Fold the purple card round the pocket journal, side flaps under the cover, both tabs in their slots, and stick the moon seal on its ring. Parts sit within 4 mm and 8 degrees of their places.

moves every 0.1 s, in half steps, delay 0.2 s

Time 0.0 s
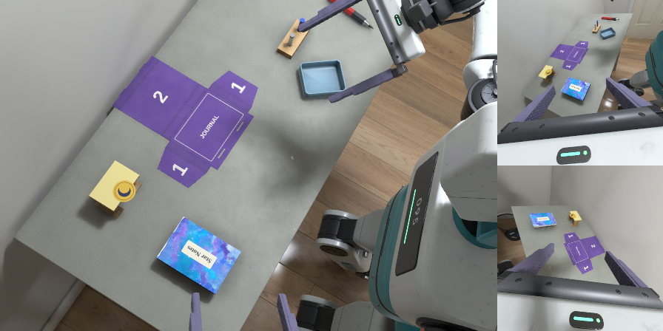C571 R547711371425563481458476587128e638711432 L515722269491566575599511502128e554728174

hold
B505500500
B516500500
B526500500
B527500500
B516500500
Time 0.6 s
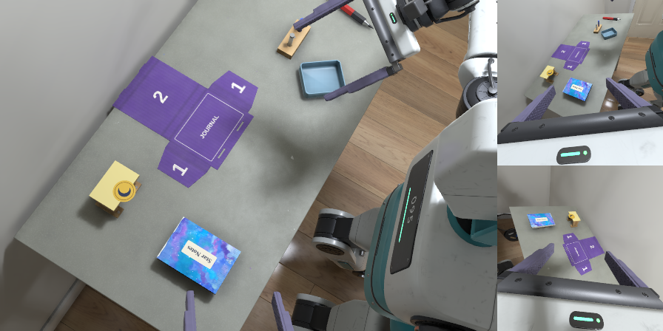C571 R539711374425563481458476587128e632711433 L507722271491566575599511502128e548728176

hold
hold
hold
hold
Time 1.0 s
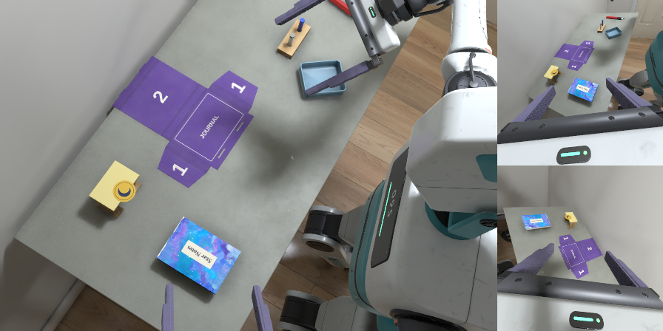C571 R537711374425563481457476587128e628711435 L505722272491566575599511502128e544728177

hold
hold
R485540522498486492500 L464530521494476493500
R469578549497474486460 L430560542491450488500
R464592562497472486460 L432570550488442486500
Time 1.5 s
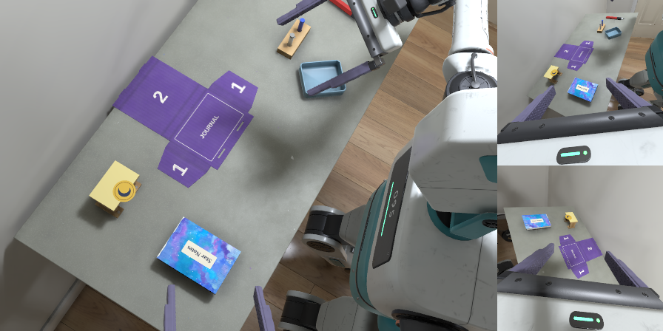C571 R537712374426563479455476586128e633710434 L504723272490566574599510505128e543728178

R466590562497472486460 L450570547488442486500
R466590562496472484460 L472570544489442488500
R465592560496472484460 L494570543488440486500
R467592560498472484460 L516570541488440486500
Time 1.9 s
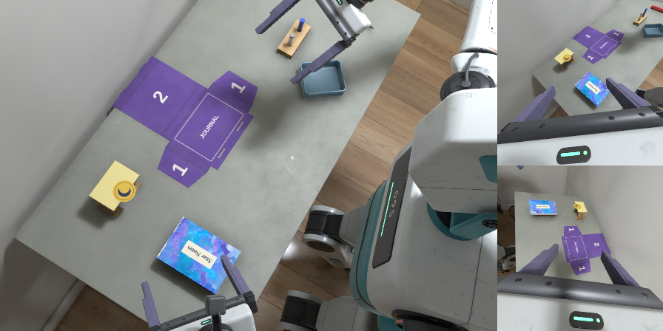C571 R529732388440571462435485575089e637709433 L491738282469575558589502546128e532731187

R469590559498472484460 L534568539489444488500
R469586557499472486460e420554501 L541566531491452490500e450516582
R472578552499476488469 L537564526494462491500e465502560
R483546531500486492500 L517566518497478495500e485498524
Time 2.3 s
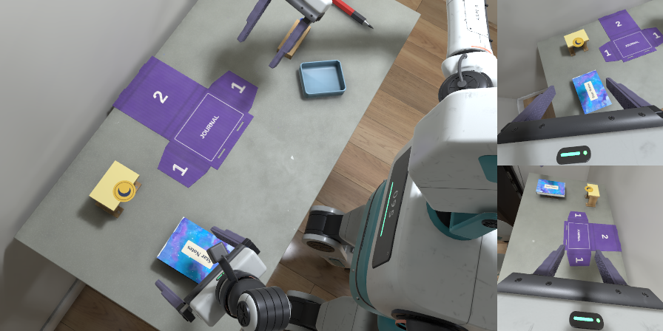C571 R521754402461575447417497556048e620722435 L497756292455583532558500581128e520736205

L497562511
L493538504
hold
R500500502
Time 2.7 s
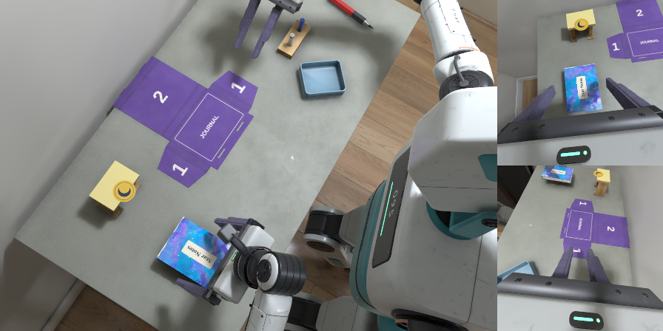C571 R519760406468576444414500551034e614725434 L498768295454585526550500587128e518737208

hold
hold
hold
L495518503500500500497
L489538505500500500494
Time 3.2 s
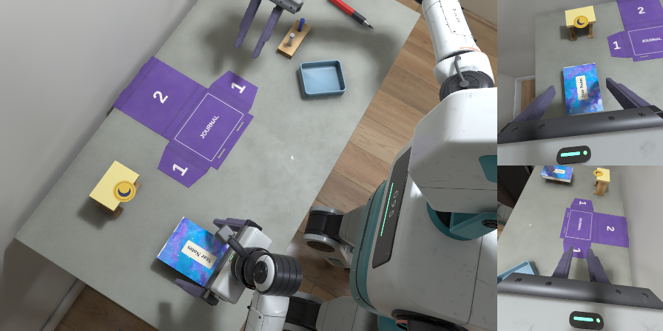C571 R519760406467577445414500551034e614725434 L498768295454585526550500587128e519737208

L489544505
L491538506
L495524505
hold
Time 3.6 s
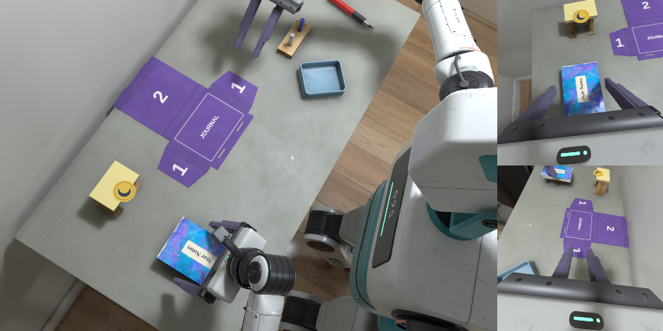C571 R519760406467577445414500551034e614725434 L496776296454585526550500587122e521741207

hold
L500500500500500500471
hold
hold
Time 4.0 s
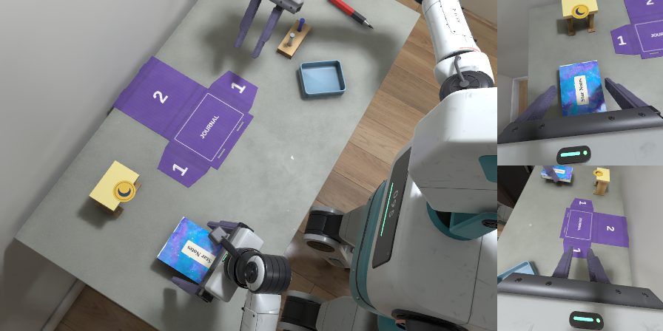C571 R519760406467577445414500551034e614725434 L496777296454585526550500587112e521741207

hold
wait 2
L500462508500500500490
L501428520500502500500
L502432534500512500500
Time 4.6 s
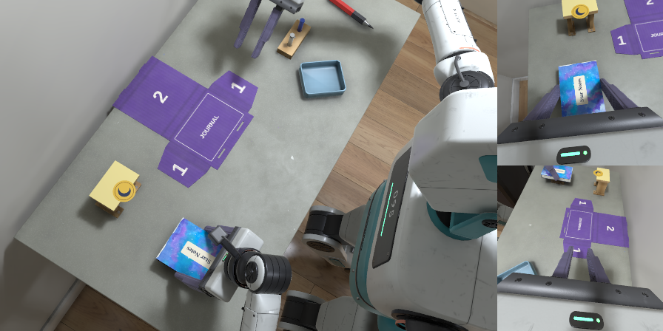C571 R519760406467577445414500551034e614725434 L496777296454585526550500587100e520740208

L503456545500524500500
L502476551500532500500
L501486555502536500500
L504490557502536500500
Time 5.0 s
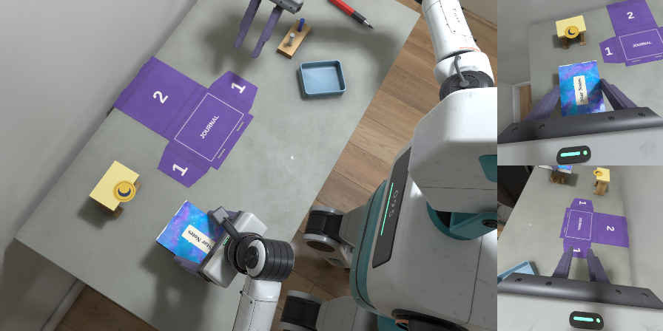C571 R519760406467577445414500551034e614725434 L496764305458585532561501579100e514736216

L506490556502536501500
L506492556500536502500
R500502500502500500500 L504494557500536500500
R500510502507500496500 L506494556500538500500
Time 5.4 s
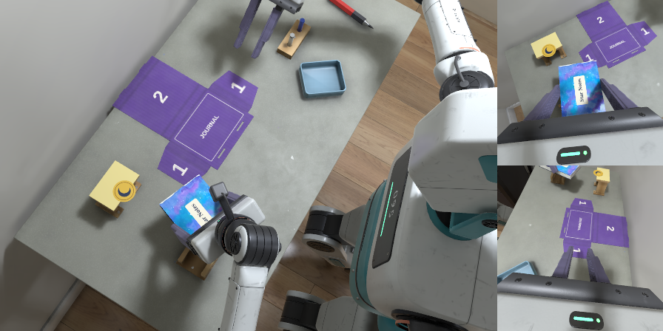C571 R519760406467577445414500551034e614725434 L497762317469585542580500559099e512735221

R500516502515500492497 L505496554502538500500
R502520500518500489500 L505498554502536500500
R502520500518500489500 L505498554500536502500
R502520501518500489500 L507498554500536502500
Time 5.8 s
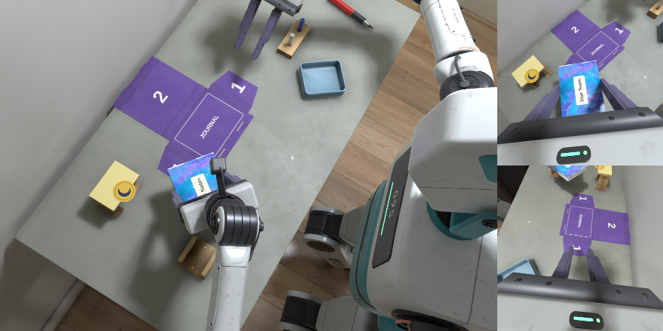C571 R519763406470582451414500551034e611725434 L498761330483585550594499534099e510735229

R500518502518500489497 L507500552500536500500
R500520502518500489500 L507502552502536500500
R502520501518500489500 L505502552502536500500
R502518501518500489500 L505502552500536502500
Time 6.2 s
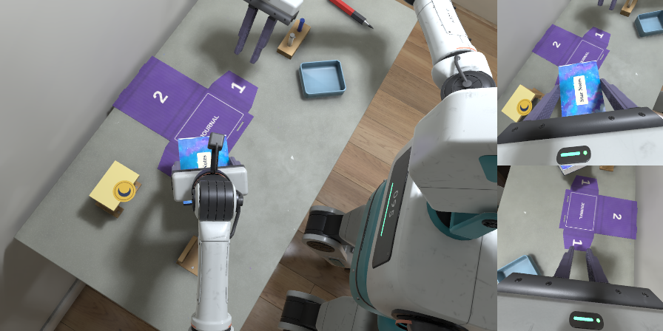C571 R519768407479591465414500551030e606726433 L499761343499585553600499503099e509734239

R503518503518500489497 L507504552500536502500
R502518501516500490500 L507506552500536502500
R502518501518500489500 L506508550500536502500
R502518501518500489500 L506510548500536500500
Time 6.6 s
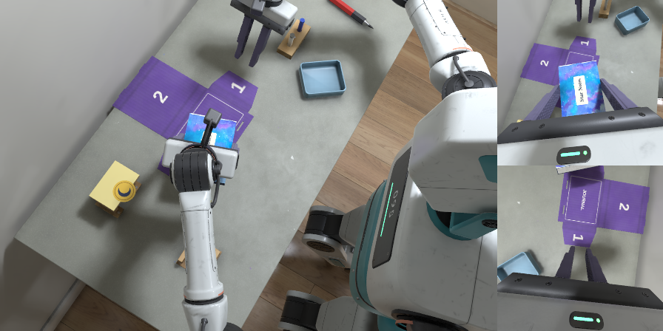C571 R520772407486596477414500551027e601726432 L501762355514585551597500474099e509731253

R502518501518500489500 L504516549500534500500
R501518504518500489500 L503530547502524501500
R500518502518500489497 L502546543500514502500
R502518501518500489500 L498558535500506502500
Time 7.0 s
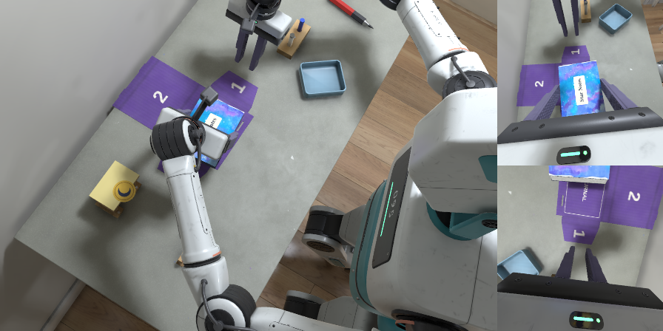C571 R520776408494599491414500551027e595727430 L502767366526585546587499451099e512728268

R502514501516500490500 L499560531
R502508501509500494500 L500538516
R500502502504500499500 L499510504
R500500500 L498500500500500500500
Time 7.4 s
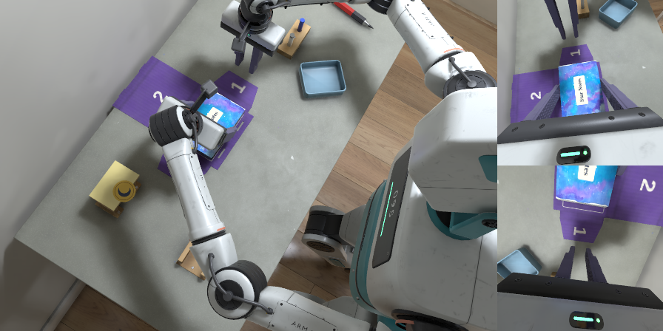C571 R521779408501600502414500551024e590728428 L502778372527585545586500449099e516731275

hold
hold
hold
hold
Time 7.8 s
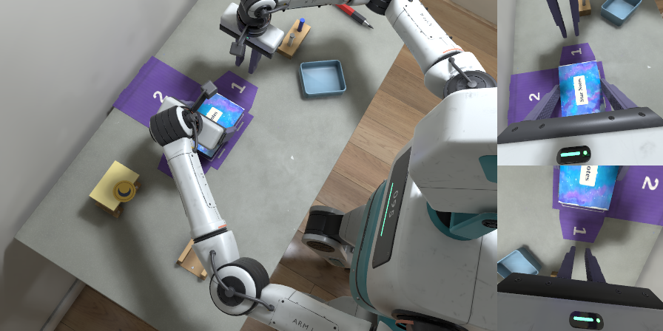C571 R521779408501600503414500551024e590728428 L502778373527585545586500449099e516731275

Le495488495
Le489474490
Le487466491
Le490464492
Le492466494
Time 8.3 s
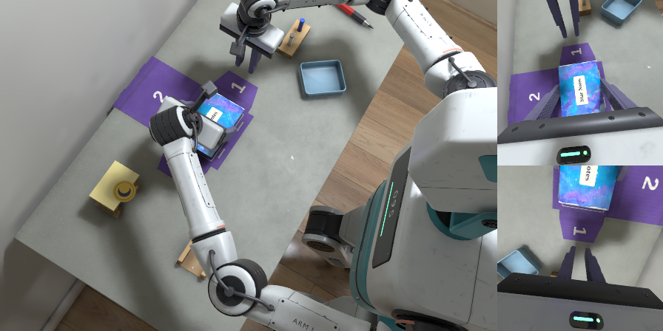C571 R521779408501600502414500551024e590728428 L502778373527585545586500449099e514726274

Le493464498
Le495464497
hold
hold
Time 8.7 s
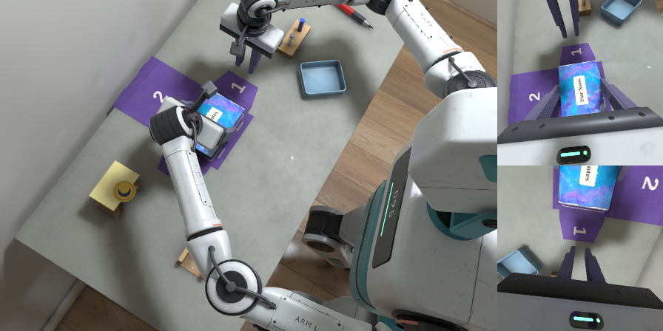C571 R521779408501600502414500551024e590728428 L502778373527585545586500449099e513718273

hold
R500518498 L502516501
R497536497500500498500 L503532503
R497534497 L503534503
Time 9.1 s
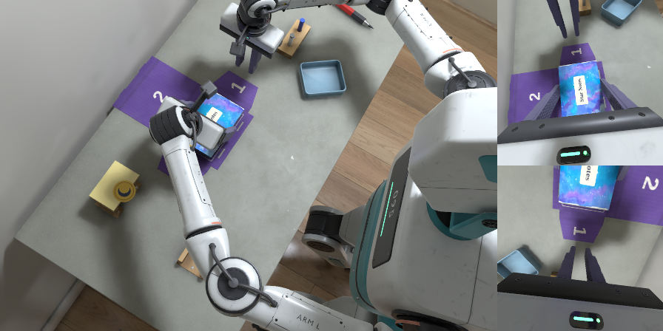C571 R521779408501600502414499551024e590728428 L502779373527585546586500449099e513719273

R498522499 L500526500
R500512500 L500518498
hold
hold
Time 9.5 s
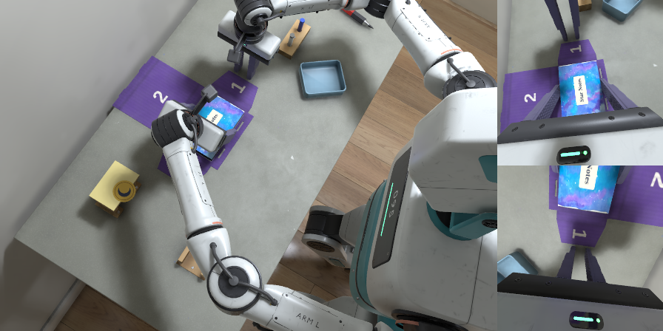C571 R521786407502600502414500551024e590730428 L502783373527585546586500449100e513721274

R497504495
R494504491
R491504488
R491502488
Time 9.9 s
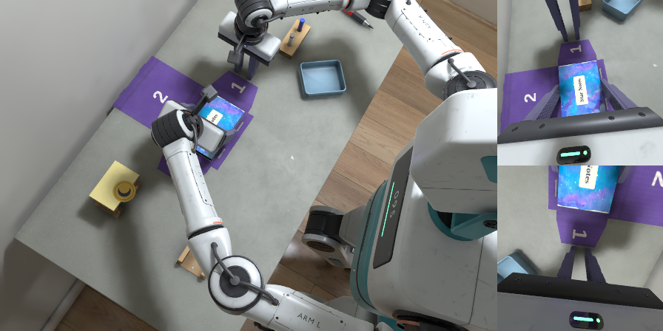C571 R520786407502600503414500552024e590730428 L502783373527585546586500449099e513721274

hold
R494498493
R494492491
R494486491495498503500
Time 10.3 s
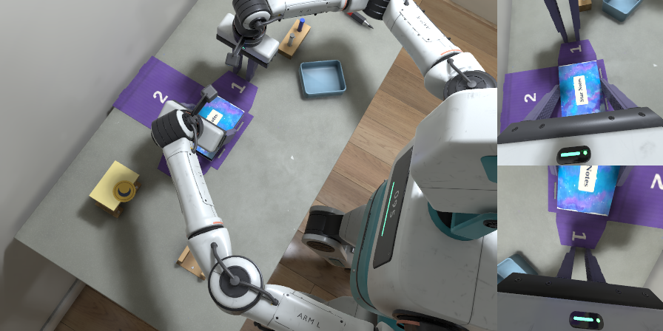C571 R520785406502600503414500552024e588730427 L502783373527585546586500449099e513721274

R494484491485498508500
R493484489477500514500
R493484487469500518500
R490486486466500521500
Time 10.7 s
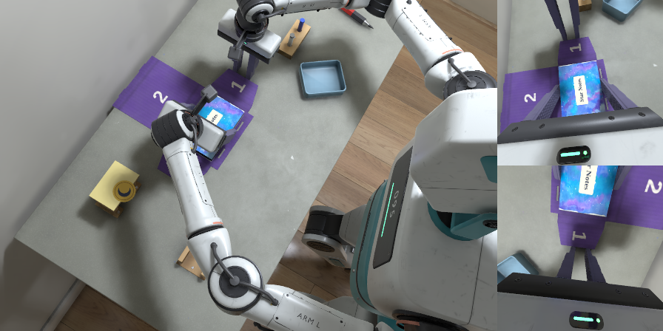C571 R520782406497600495414500552024e592729429 L502783373527585546586500449099e513721274

R490490484466500521500
R487492481466498521500
R486498475464498521500
R484500475464500521500
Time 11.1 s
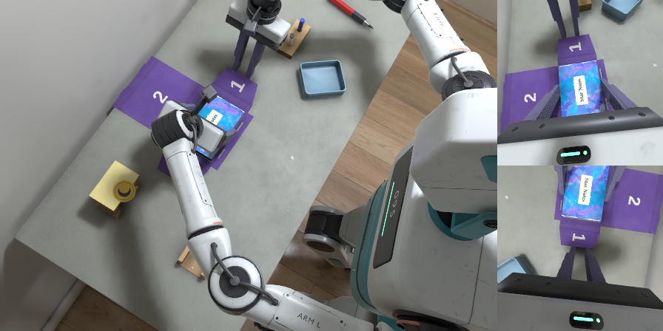C571 R518779403481593468414500551024e603730432 L502783373527585546586500449099e513721274

R484500475466500521500
R481496474469500518500
R480490470478500512500
R477486465
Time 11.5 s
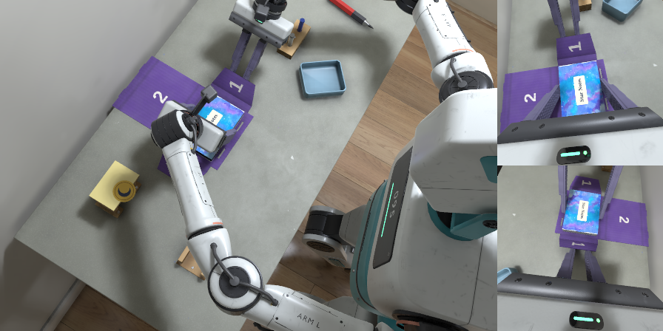C571 R515779398470580448414500551024e610732432 L502783373527585546586500449099e513721274

R475490459509500496500
R473498457521500486500
R474508463523500486500
R478514468518500489500
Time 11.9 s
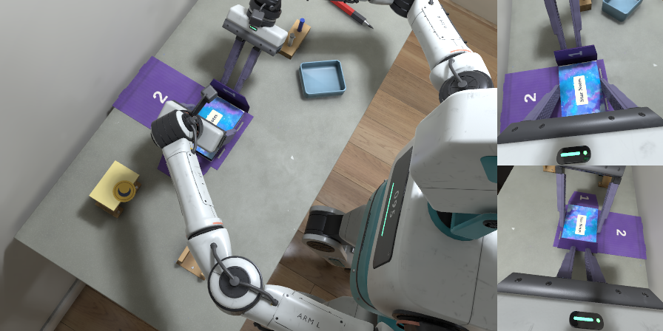C571 R509777388473584453414501551024e602733431 L502783373527584546586500449099e513721274

R479510474500500500500
R480502478480500511500
R482502484473500517500
R482508486473500517500
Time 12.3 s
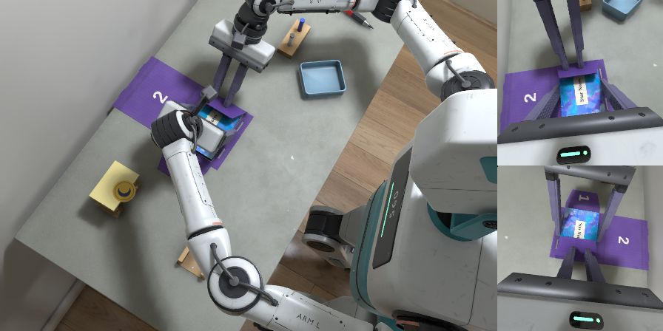C571 R505778383472583452414500551024e597735429 L502783373527584546586500449099e513721274

R488520493478500512500
R496526499483500508500
R499524502
hold
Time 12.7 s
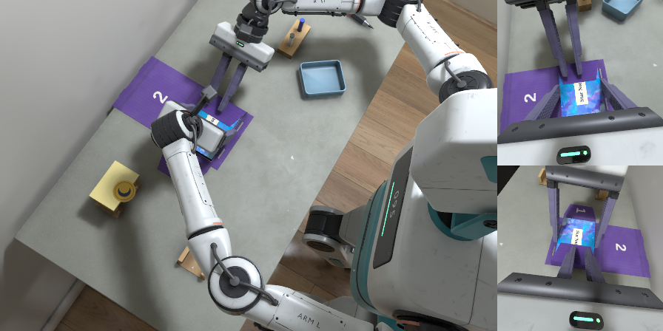C571 R503779381464571439414500551024e601739429 L502783373527584546586500449099e513721274

R502526501501500498500
L500518498
hold
L500518498498502500513
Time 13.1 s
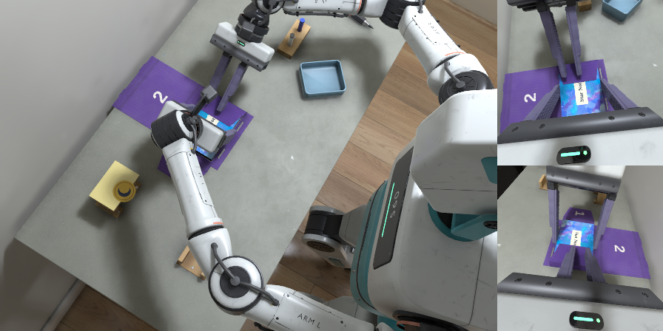C571 R503779381463569438414499551024e602740428 L502783373527584546586500449099e513721274

L500510498
L502502500498502500517
L502500500
hold
hold
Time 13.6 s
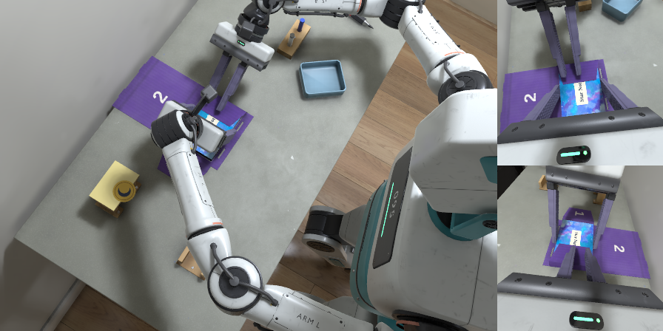C571 R502779381463569438414499551024e602740428 L502783373527585546586500449099e513721274

hold
hold
L495498497
L488478484
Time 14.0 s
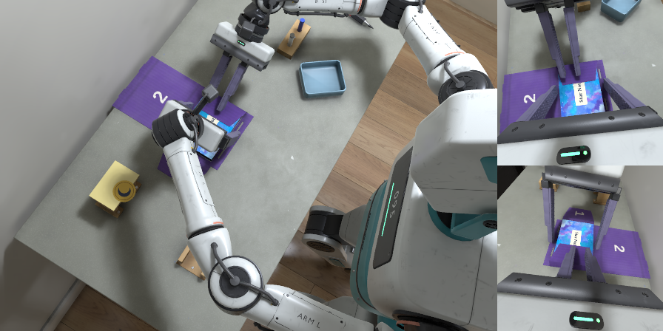C571 R502779381463569438414499551024e602740428 L503783373528585545585500448116e513721274

L478458470498498500477
L466462453489498507500
L458478440479500514460
L453490433471500515460
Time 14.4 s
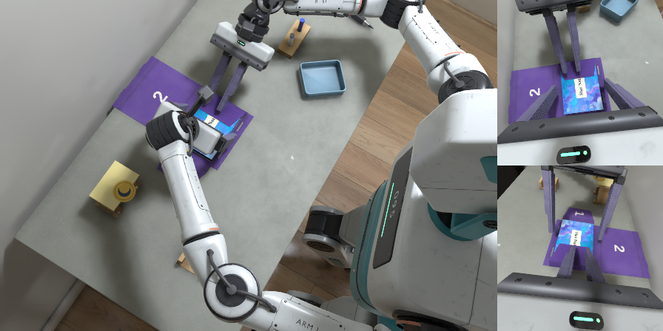C571 R502779381463569438414499551024e602740428 L498776367525587543586501449116e511716269

L450496432469500516460
L450502432469500518460
L452510431469500518460
L455524433469500518475
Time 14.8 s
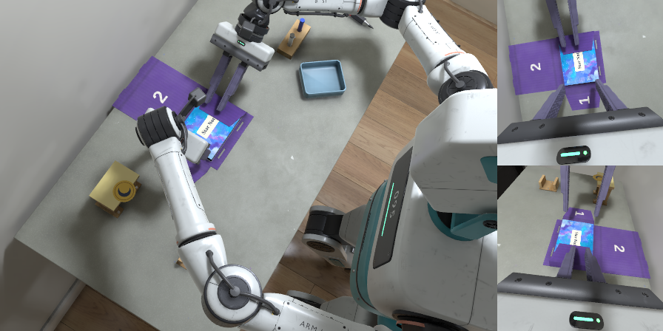C571 R502779381463569438414499551024e602740428 L486775349511597519586501449046e511708268

L459536436471500515487e504488507
L469538450476500512500e504496507
L478534468484500510500
L490534486491500504500
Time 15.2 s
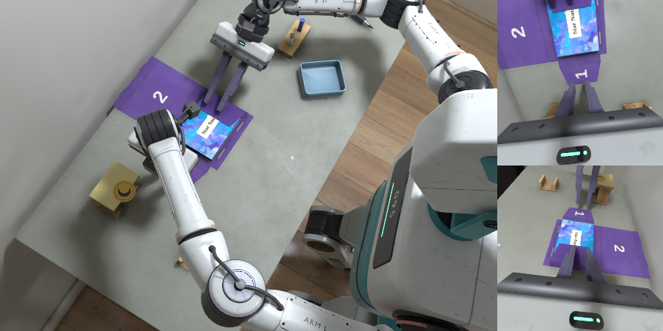C571 R502779381463569438414499551024e602740428 L479781338501600502586500449024e511706269

L498528499496500501500
L499516504
hold
L500504502
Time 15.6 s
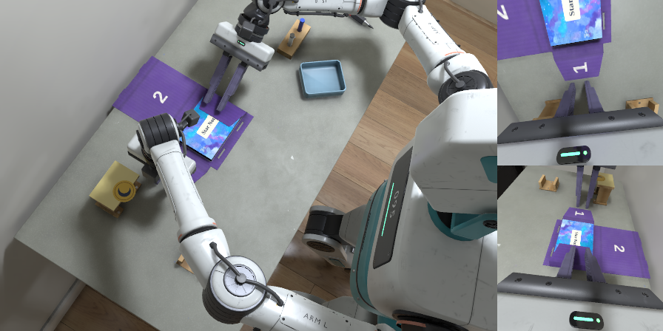C571 R502779381463569438414499551024e602740428 L478786336499600498586500449024e512708271

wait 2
L501504506
L505502511
L508502515
L505502511
